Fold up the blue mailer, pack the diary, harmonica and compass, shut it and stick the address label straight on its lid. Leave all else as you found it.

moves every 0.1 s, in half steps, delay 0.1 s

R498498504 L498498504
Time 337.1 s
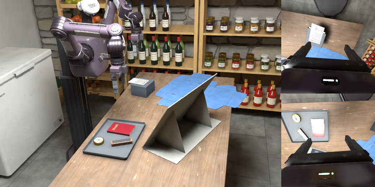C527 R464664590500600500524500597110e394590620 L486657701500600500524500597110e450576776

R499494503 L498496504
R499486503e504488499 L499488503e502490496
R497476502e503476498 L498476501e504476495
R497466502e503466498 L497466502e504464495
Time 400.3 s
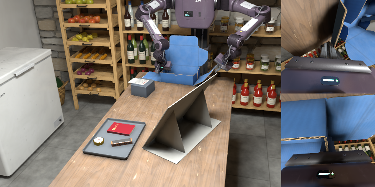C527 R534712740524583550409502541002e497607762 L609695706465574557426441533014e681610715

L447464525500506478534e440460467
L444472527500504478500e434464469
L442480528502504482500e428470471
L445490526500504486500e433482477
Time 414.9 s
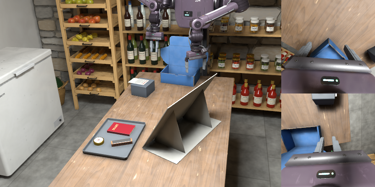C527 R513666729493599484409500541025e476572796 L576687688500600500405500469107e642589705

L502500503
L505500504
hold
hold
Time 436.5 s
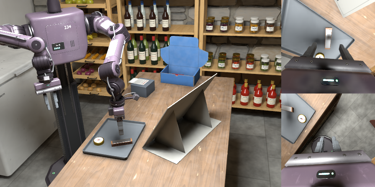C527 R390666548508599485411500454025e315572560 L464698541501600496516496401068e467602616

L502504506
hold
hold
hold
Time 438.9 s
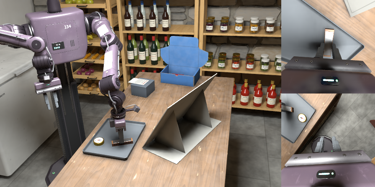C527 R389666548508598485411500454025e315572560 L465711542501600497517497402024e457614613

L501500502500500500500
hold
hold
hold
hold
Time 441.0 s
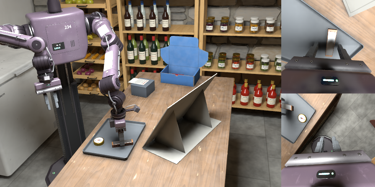C527 R390666548508599485411500454025e315572560 L465711541501600498517498402063e457613613

L499482506494500499500
L501462504496500501500
L502444506
L500442507
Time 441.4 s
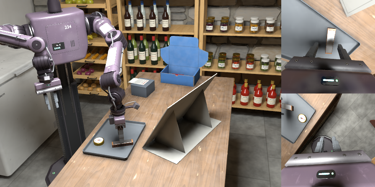C527 R390666548508599485411500454025e315572560 L465706541501600495517495402063e462610615

L499462506
hold
hold
hold
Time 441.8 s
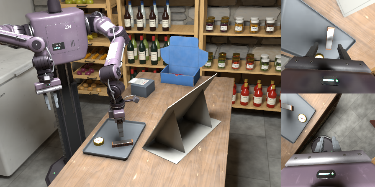C527 R390666548508599485411500454025e315572560 L465699541501600495517495402063e465605616

hold
hold
L500498507
L502500511
hold
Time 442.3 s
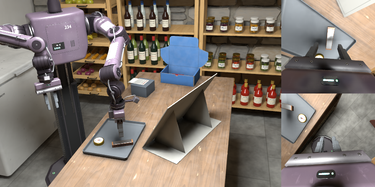C527 R390666548508599485411500454025e315572560 L465699542501600495517495402063e466605616

hold
L504518495496502501492
L508538487493504500500
L506548491
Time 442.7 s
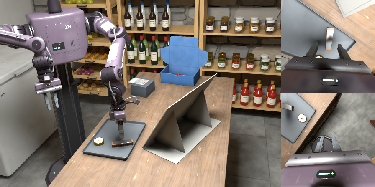C527 R390666548508599485411500454025e315572560 L466702541501600494516494402063e466606616

L502546499
L501542504499500498493
L499534506
L499518506
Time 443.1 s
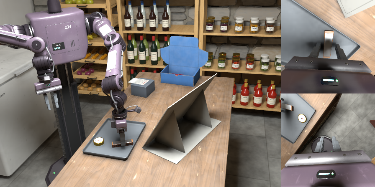C527 R390666548508599485411500454025e315572560 L466713539501600493515492401048e461613614

hold
hold
L500498507500500500492
hold
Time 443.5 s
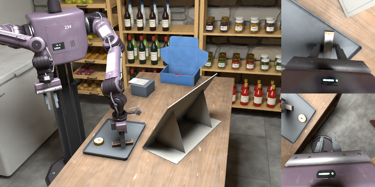C527 R390666548508599485411500454025e315572560 L466714539501600492515492401042e459615614

L500498507500500500492
hold
L500496507500500500492
hold
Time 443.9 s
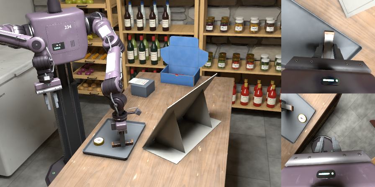C527 R390666548508599485411500454025e315572560 L466714539501600493515492401027e459615614

L499498506497500499492
hold
L500498507500500500492
hold
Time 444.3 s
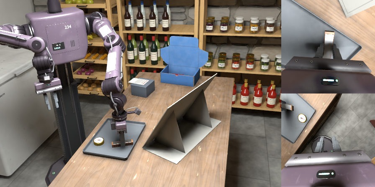C527 R390666548508599485411500454025e315572560 L466714539501600492515492402026e460615614

hold
L500448507
L501396509
L511380521499504498500
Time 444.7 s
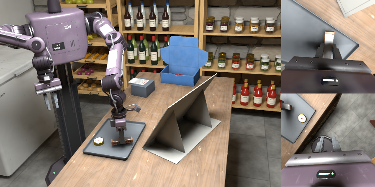C527 R390666547508599485411500454025e315572560 L466707539502600492515491402026e462612615

L520398542498510497500
L538428569497520492500e579438558
L552460590496528491500
L560480602495530489500
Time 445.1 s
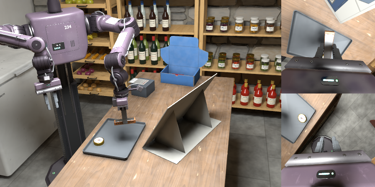C527 R390666548508599485411500454025e315572560 L472688550505599489503489401026e479596625

L562488605494532487500
L560492606494532487500
L559494605497532488500
L560494606498532487500
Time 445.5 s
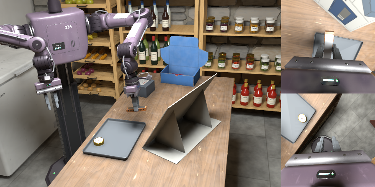C527 R390666548508599485411500454025e315572560 L486685572511598482479485403026e497591648

L560496606500532488500e532494615
L560498606502532489500e521496613
L557498606502532489500
L558498608505532490500e504528619
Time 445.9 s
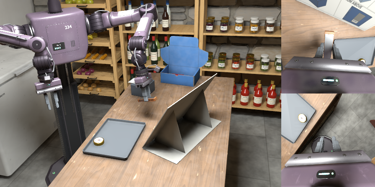C527 R390666548508599485411500454025e315572560 L500685595515597479454488412026e505590674

L560498609510532489500
L561498608511530488500
L558498608512530490500
L557498609515530490500
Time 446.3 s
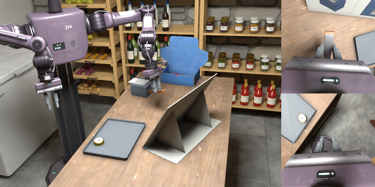C527 R390666548508599485411500454025e315572560 L514685619518596481434497425026e504596701

L558498608515532490500
L558500608516532492500
L557500609514530493500
L557500609514532496500
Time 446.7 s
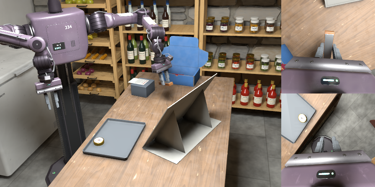C527 R390666548508599485411500454025e315572560 L527685643520597487419509443026e496604720

L557500609513532498500e466502546
L557502609513532501500
L556502607511532502500
L555502605510532505500e488486515
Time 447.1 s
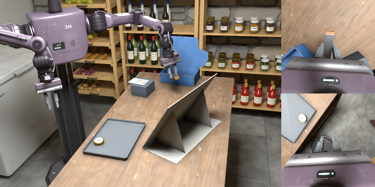C527 R390666548508599485411500454025e315572560 L540686666518598491407513465026e487606732

L553502606510534508500e501474502
L553504606511534510500e511472491
Re504498499 L553506606509532511500e522468476
L553510606510532512500e531470463
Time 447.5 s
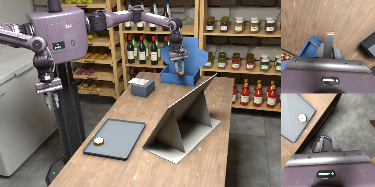C527 R390666548508599485411500454025e315571560 L553687690509599495401508489026e486602733

L552518605509532511500e538482449
L545544590505524508500e541502442
L534572574503516505500
L519596547504508502500
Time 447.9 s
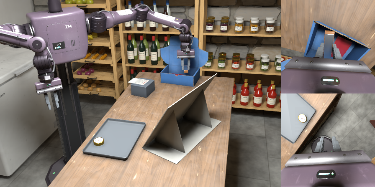C527 R390666548508599485411500454025e315571560 L564695711500600498400500510026e494598724

L508604523
L500580507
L497544502501500497514
L497516502
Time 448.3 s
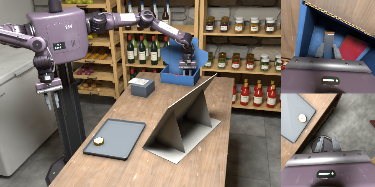C527 R390666548508599485411500454025e315572560 L566714715499600500401499512026e499606713

hold
hold
hold
L497500499
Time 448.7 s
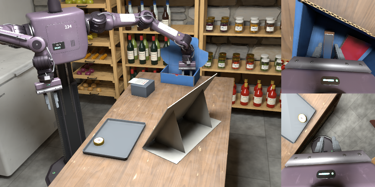C527 R390666548508599485411500454025e315572560 L566715715500600500401500512040e500607712

hold
hold
hold
hold
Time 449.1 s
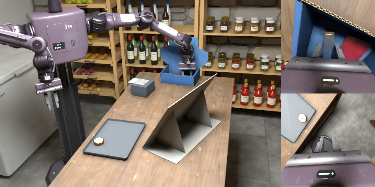C527 R390666548508599485411500454025e315572560 L566715715500600500401500512040e499607712

L496498498
L494496494
hold
hold
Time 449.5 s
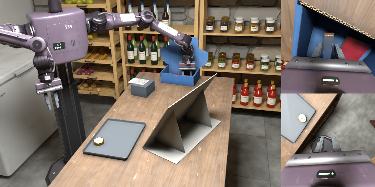C527 R390666548508599485411500454025e315572560 L566715714500600500401500512040e499606713

hold
hold
L497444499
L494390494
L479378478499498498500
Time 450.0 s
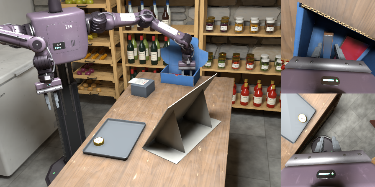C527 R390666548508599485411500454025e315572560 L566711714500600500401500512040e499604715

L463398455498496497500
L451430432497490492500e461482554
L441464417495486489500e459490551
L433482405494484487500e466496539
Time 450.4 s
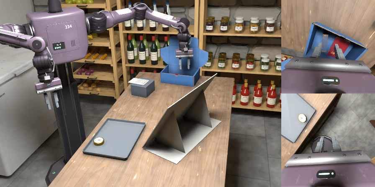C527 R390666548508599485411500454025e315572560 L559689705504600499400504508040e490597728

L427490400494482487500e472498530
L423494397494480487500e483504518
L422496398494480487500
L422496396491480489500
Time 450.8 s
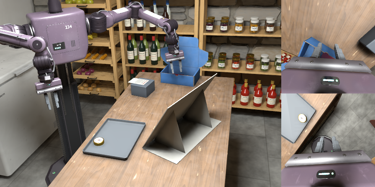C527 R390666548508599485411500454025e315572560 L544687684514599496401514494040e484596736

L422498396490480492500
L420498397491482497500
L422498398490482499500
L422498398491482501500
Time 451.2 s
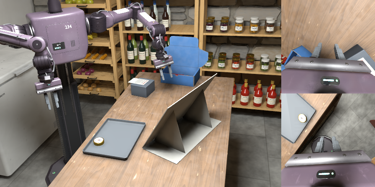C527 R390666548508599485411500454025e315572560 L527687661521597492404519479040e487597732

L419498398489482502500
L418498396487482506500
L418498396488482508500
L419498398488482508500
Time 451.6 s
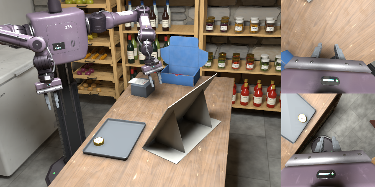C527 R390666548508599485411500454025e315572560 L510687638521597488408515465040e497601718

L419498398488480508500e537516392
L419498398491480508500e530510378
L420496397494482509500e520510370
L416500397497482509500e509498360
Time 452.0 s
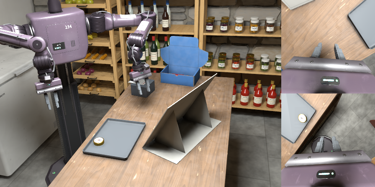C527 R390666548508599485411500454025e315572560 L493687615517597483413507451040e505604694

L415498400497482509500e492476357
L418496401499480510500e479458354
Re503500498 L419498402504480509532e461460356
L418498401505482508500e445462361
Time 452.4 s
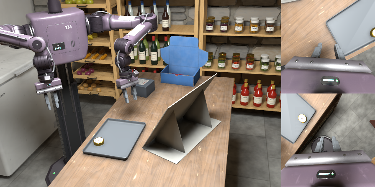C527 R390666548508599485411500454025e315572561 L475687593512598484421500439040e504600664

L418498403507482510500e433478372
L418498403507480510500e419482381
L418502403508480509500e405476388
L419504402508482509500e393496395
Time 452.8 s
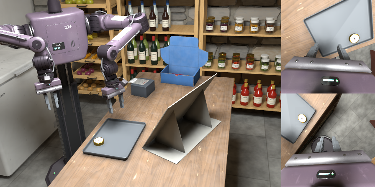C527 R390666548508599485411500454025e315572560 L457687571507599491431499428068e489594635

L418510403509482511500e388518409
L432538422508484509500
L451568444504488507500
L473560470
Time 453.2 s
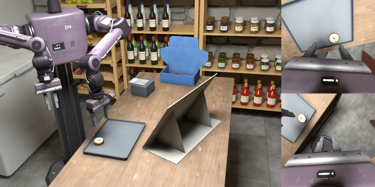C527 R390666548508599485411500454025e315572561 L440691550501600499442500419072e465596616

L492526491
hold
L504500507
hold
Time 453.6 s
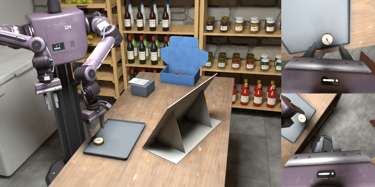C527 R390666548508599485411500454025e315572561 L436699545500600500443500417072e458602612

L503516505
L506538506
L507550507
L504552507
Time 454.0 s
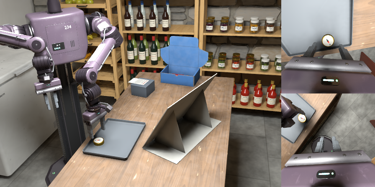C527 R390666548508599485411500454025e315572561 L437703546500600500444500417072e457605612

L501544504
L501538504
L501524504
hold
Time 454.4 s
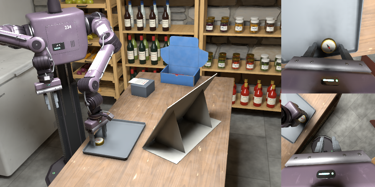C527 R390666548508599485411500454025e315572561 L437714546500600500443500417072e455612612

hold
L501496504500498500492
hold
L501498504500500500500
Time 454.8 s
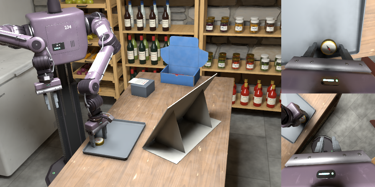C527 R390666548508599485411500454025e315572561 L437715546500600500444500417072e454612612

hold
hold
L501498504500500500492
hold
